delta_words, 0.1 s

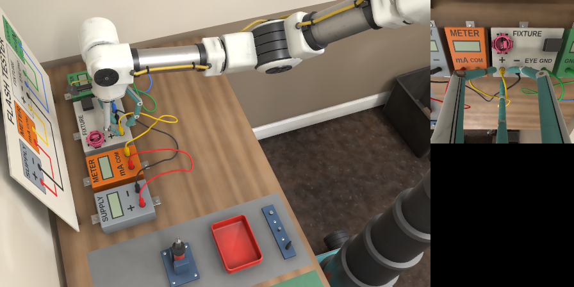R -208 898 640, 0 100 0, 17 0 99, 31, tips 0 -22 200, 19 11 200, -19 11 200. Base. Camera 981, 4 84 55, 100 -5 0

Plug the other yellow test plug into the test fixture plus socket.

R left 1 up 29 near 2 open 4t500498500i502501500m498501500
